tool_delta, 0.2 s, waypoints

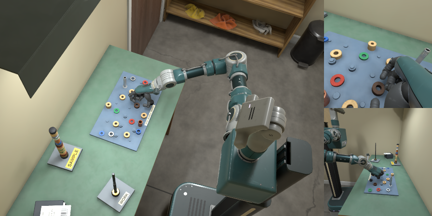R 7 1297 801, -15 91 -38, -93 0 38, 25, tips 16 19 106, 16 75 107, 6 43 74, -10 40 66, -21 39 60. Camera 1332, 8 85 52, 100 -10 0

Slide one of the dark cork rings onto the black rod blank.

R499500500500500500499t500500500i500500500m500500499r500500500l500500500
